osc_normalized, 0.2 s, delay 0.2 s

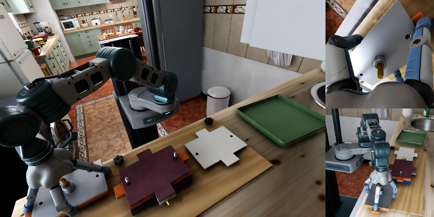R 431 -370 45, -1 1 -100, 100 2 -1, 117, tips 0 -67 157, 111 0 149, 0 69 158, -112 0 148. Base. Camera 798 -184 484, -76 31 -58, 45 89 -11

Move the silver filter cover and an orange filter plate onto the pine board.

[0.000, -0.002, -0.021, 0.000, 0.000, 0.000, -0.28, 0.000, 0.000, 0.000, 0.000, 0.000, 0.000, 0.000, 0.000, 0.000, 0.000, 0.000, 0.000, 0.000, 0.000, 0.000]
